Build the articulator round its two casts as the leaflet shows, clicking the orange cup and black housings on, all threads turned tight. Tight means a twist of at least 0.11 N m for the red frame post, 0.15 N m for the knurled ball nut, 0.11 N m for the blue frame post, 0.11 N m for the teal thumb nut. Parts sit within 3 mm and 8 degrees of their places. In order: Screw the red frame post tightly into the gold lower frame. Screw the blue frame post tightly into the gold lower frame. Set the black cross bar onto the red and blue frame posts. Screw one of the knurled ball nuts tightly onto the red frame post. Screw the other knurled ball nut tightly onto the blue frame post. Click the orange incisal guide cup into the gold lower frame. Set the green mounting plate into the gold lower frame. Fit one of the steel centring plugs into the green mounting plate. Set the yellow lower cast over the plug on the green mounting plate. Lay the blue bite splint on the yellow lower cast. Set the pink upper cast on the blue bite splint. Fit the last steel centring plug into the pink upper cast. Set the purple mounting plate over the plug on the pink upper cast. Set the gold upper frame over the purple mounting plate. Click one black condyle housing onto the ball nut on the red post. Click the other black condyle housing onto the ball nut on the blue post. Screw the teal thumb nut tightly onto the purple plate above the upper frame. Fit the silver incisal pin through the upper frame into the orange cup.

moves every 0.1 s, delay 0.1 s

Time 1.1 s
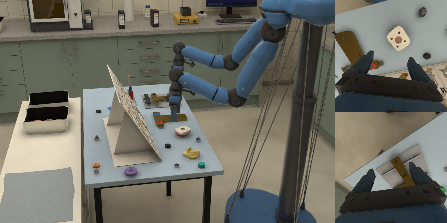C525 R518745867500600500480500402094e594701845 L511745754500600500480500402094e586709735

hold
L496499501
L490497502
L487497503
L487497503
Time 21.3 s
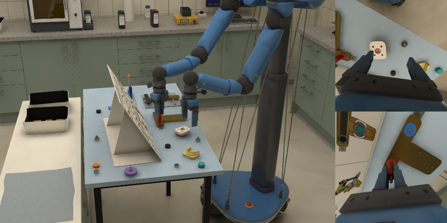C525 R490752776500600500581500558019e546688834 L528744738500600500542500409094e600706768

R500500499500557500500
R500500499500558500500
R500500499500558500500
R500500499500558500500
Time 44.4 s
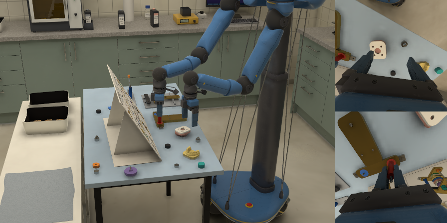C525 R490753776500600500476500403019e546688833 L528744738500600500542500409094e600706768

R500500501500558500500
R500500501500558500500
R500500501500558500500
R500500501500558500500
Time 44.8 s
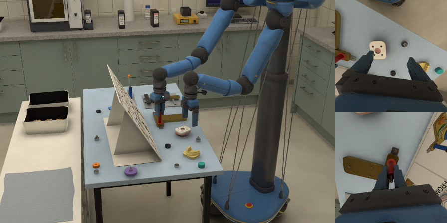C525 R490753776500600500410500457019e546688833 L528744738500600500542500409094e600706768

R500500500500559500500
R500500500500555500500
R500500500500538500500
R500500500501521500500
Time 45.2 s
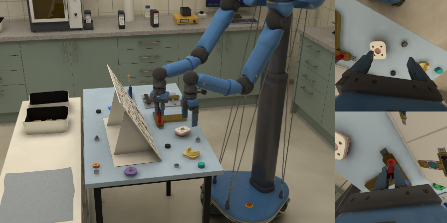C525 R490753776500600500407500537020e546688834 L529744738500600500542500409094e600706768

R500500500501509500500
R500500500500503500500
hold
hold
R500500500500501500510
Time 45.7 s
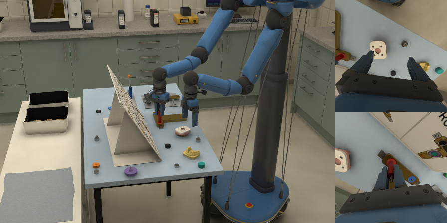C525 R490753776500600500412500547019e546687833 L528744738500600500542500409094e600706768

hold
hold
hold
hold
hold
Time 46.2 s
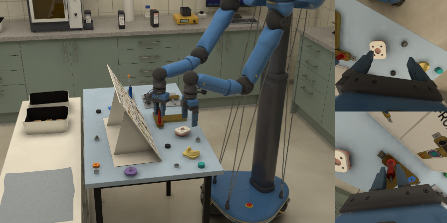C525 R490753776500600500412500548029e546687833 L528744738500600500542500409094e600706768

R500490500500500500505
R500480501
R499473502500499500500
R498470505500497500500
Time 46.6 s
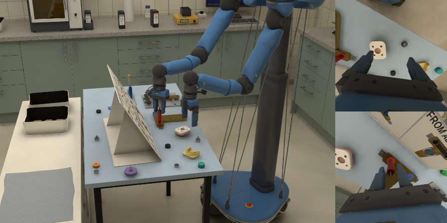C525 R490745776500600500412500547034e546688834 L528744738500600500542500409094e600706768

R494475512500494500500
R490483520500491500500
R485492530500487499500
R481498538500483499500
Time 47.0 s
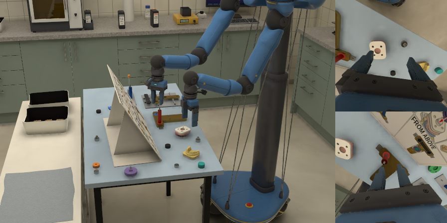C525 R487737783500600500407500537034e545689836 L529744738500600500542500409094e600706768

R477500543500479500500
R476501547500477500500
R475501549500477500500
R475501548501477500500
